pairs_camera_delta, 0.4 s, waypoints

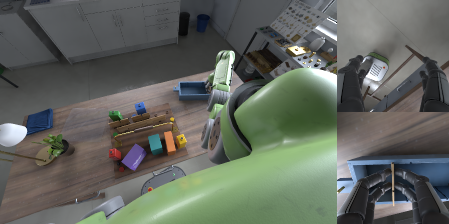R 296 -161 905, -4 50 87, -100 1 -5, 4, tips 18 -10 146, 18 11 146, -18 10 145, -18 -10 146. L -533 616 393, 0 50 87, -84 -48 27, 126, tips 18 74 147, 18 -74 147, -18 -74 147, -18 74 147. Base. Head -30 60. Camera 772, 0 -50 -87

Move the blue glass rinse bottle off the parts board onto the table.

R: position x=+0 y=+0 z=+1 rotation rx=-0.1 ry=+0.5 rz=-0.1 grip=+5 thumb thumb_x=+0 thumb_y=-1 thumb_z=+0 index index_x=+0 index_y=+2 index_z=+0 middle middle_x=+0 middle_y=+2 middle_z=+0 ring ring_x=+0 ring_y=-4 ring_z=+0 | L: position x=+0 y=+0 z=+0 rotation rx=+0.0 ry=+0.1 rz=+0.0 | base forward=+0 left=+0 turn_left=+0.0 | head pan=+0.2 tilt=-0.4
